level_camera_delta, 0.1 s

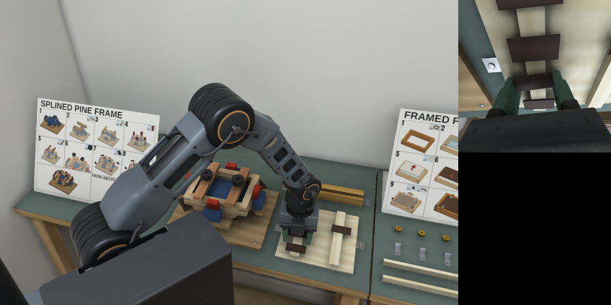R 147 858 733, 0 100 0, 98 0 -21, 51. Base. Camera 882, -3 61 79, 100 4 0

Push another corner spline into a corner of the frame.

R500475500500502500491
